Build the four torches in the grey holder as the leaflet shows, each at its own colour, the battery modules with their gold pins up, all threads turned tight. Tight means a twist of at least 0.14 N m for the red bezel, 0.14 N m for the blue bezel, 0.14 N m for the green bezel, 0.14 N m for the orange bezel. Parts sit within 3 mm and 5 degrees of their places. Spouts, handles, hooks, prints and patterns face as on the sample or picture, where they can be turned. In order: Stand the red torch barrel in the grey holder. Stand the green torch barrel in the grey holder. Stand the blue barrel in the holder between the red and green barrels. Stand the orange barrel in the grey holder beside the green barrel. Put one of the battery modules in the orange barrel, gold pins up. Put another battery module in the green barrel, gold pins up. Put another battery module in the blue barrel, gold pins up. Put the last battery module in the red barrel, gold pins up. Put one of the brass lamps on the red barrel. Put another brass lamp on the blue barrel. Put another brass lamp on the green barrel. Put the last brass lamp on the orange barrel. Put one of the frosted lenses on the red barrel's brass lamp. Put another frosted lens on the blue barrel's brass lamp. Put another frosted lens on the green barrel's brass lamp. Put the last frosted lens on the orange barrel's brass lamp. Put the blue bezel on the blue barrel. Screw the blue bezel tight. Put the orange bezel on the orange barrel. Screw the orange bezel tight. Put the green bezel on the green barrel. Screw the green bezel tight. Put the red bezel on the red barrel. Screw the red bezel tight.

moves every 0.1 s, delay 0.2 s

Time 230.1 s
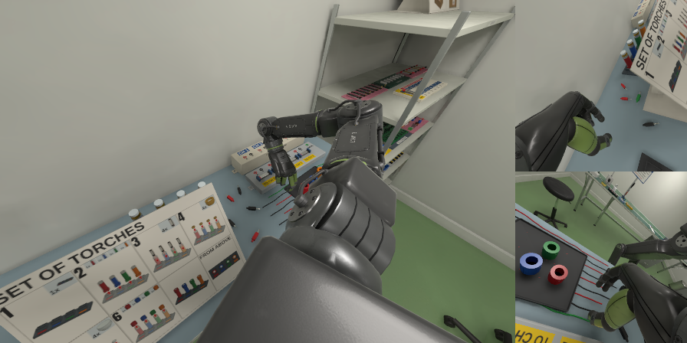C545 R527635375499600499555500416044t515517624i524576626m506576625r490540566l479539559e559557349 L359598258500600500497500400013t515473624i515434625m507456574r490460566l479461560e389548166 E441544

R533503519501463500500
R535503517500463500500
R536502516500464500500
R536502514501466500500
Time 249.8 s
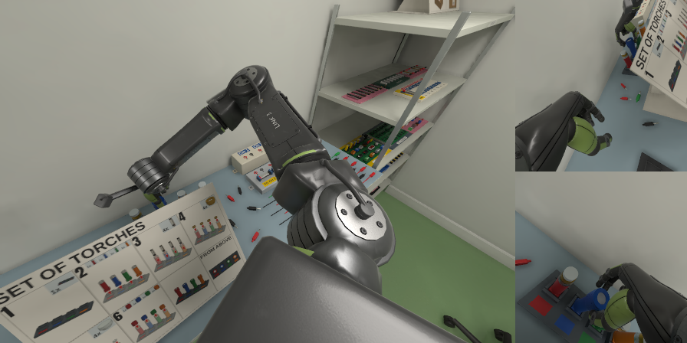C544 R419623343501600500429500571043t515518624i524576626m506575625r490541565l478539559e500542354 L360598258500600500497500400013t515473624i515434625m507456574r490460566l479461560e389547166 E441544

R500499500499474501500
R500499500500486500500
hold
hold
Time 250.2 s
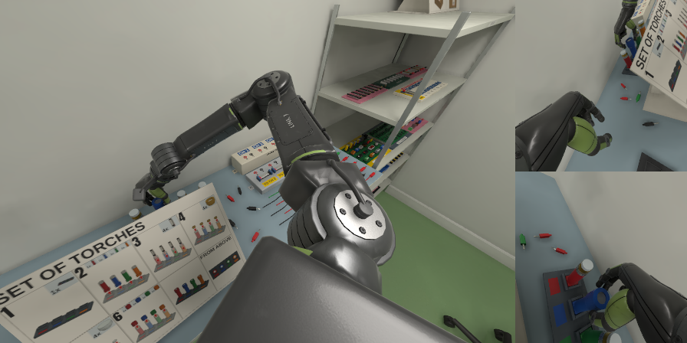C545 R418624343500600500403500523043t515518624i524576626m506575625r490540566l478539560e510544357 L360598258500600500497500400013t515473624i515434625m507456574r490460566l479461560e389547166 E441544

hold
Rt500505500i500494500m500495500
hold
R501499499i500494500m500495500
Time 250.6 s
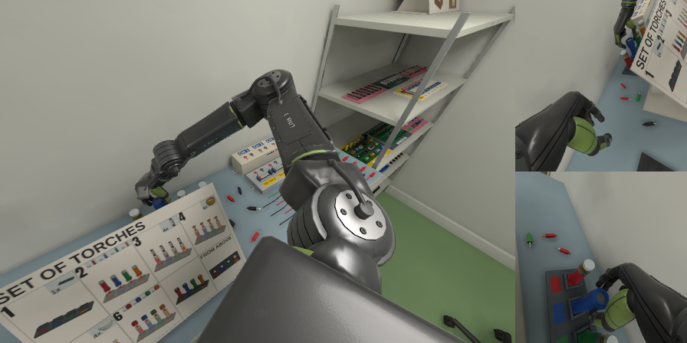C544 R418623343500600501402500519042t515518624i524576626m506575625r490540566l478539560e510544357 L360598258500600500497500400013t515473624i515434625m507456574r490460566l479461560e389547166 E441544

Rt500501500i500499500m500500501
Rt501511498i499494499m500496499r500500498l501500499
R501499499500503500500t502523494i498489497m500491496r500500497l501500497
R502500499500514500500t502526492i498486496m499489495r500500497
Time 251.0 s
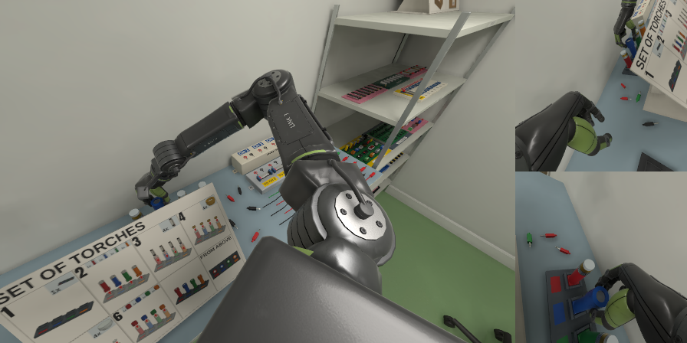C544 R418623343500600501402500520034t515522624i524570626m506571626r490540566l478539560e510544357 L360598258500600500497500400013t515473624i515434625m507456574r490460566l479461560e389547166 E441544

R502499499500526500500t503520494i498487496m499493497r500500497l501500497
R502499499501536500500t503518495i499488497m500493498r500500497
R502499499501544500500t503516496m500494499r500500497l500500498
R502499499501547501500t503514497i499490498m500495500r500500497l500500498
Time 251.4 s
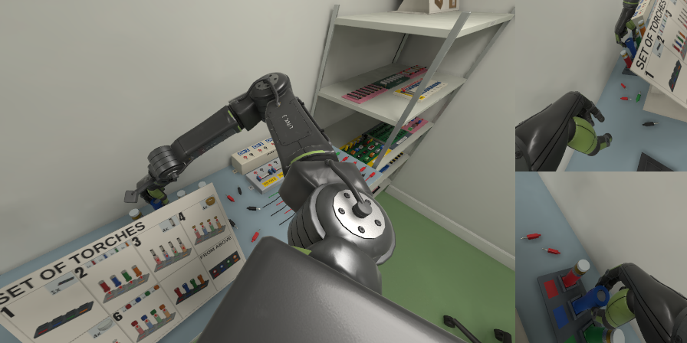C545 R419624343501600500411501546028t514525624i524570625m506567624r490540562l479539556e509545357 L360598258500600500497500400013t515473624i515434625m507456574r490460566l479461560e389547166 E441544

R502500500501548500500t503512497i498491498m500496499l500500498
R502500500501549500500t503510498i498492498m500498499r500501497l500501498
R502500499501549500500t503508499i499493499m500499500l500501498
R502500499501548499500t503507499i499494499
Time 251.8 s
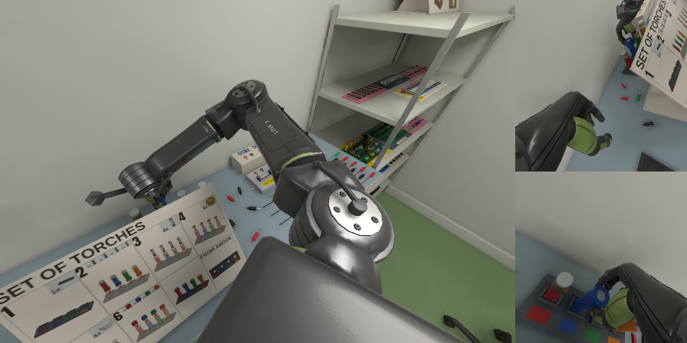C544 R419624343499600500462500593029t514524624i524570625m506567625r490540559l479540554e496548353 L360598258500600500497500400013t515473624i515434625m507456574r490460566l479461560e389547166 E441544

R502500499500548499500i499493499m500499500r500501499l500501499
R502500499500549499500t503506499i499495499r499502499e467505479 Le500501501
R502500499500547499500m501500500r499502500e469495477
R501500499501539500500t502505499m500501500r500501501l500500501e477496481
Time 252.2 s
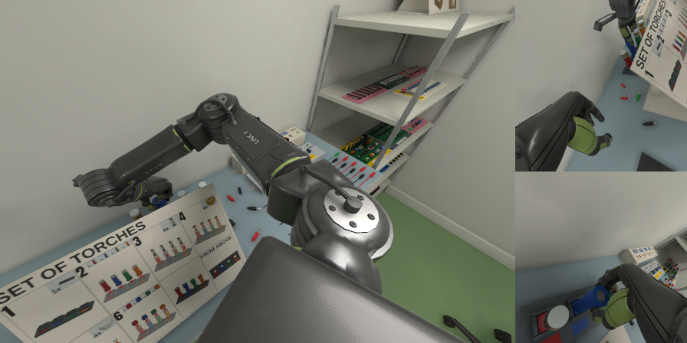C544 R420624343500600500535500594030t515523624i524570626m506567625r490541557l478541552e481552346 L360598258500600500497500400013t515473624i515434625m507456574r490460566l479461560e390547166 E441544

R501500499501529500500r500500502e483498485
R502500500500516500500l501499502
Rt502509499i499494499m500498499l501500501
Rt502511498i499493499m500497499r500500499l500500499
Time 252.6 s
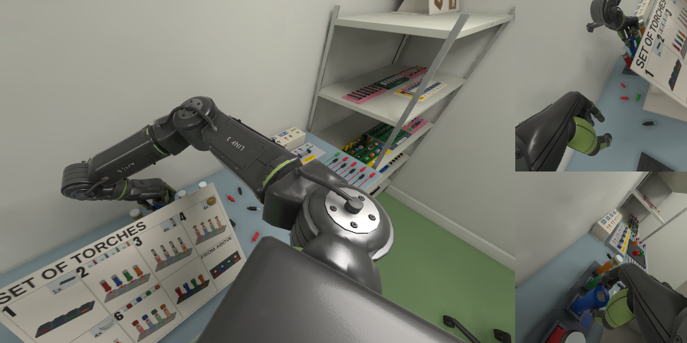C544 R420624342500600500577499564031t515523624i524569626m506568625r490542558l478541553e471551339 L360598258500600500497500400013t515473624i515434625m507456574r490460566l479461560e390547166 E441544

Rm500497499r500501498l500501498
R501499500t502510498i499493498r500501498
Rt502507499i499495499m500499500
Rt501502500i500498500r500500501l500500501
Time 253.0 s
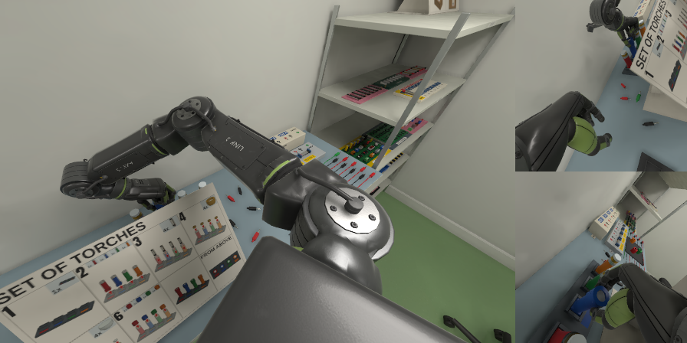C544 R420624342500600500578500563030t515523624i524569626m506567624r490543557l478542552e470551338 L360598258500600500497500400013t515473624i515434625m507456574r490460566l479461560e390547166 E441544

R501499500500498500500t500499500i500501500m500501500r500499501l500499501
R501499500500493500500t500497500i500503500m500503500
R502500501500485500500t500495500i500505500m500506500
R502499502500471500500t500495500i500506500m500506500r500498503l501499502
R502499502500458501500t501496500i500503500r500497504l501498503
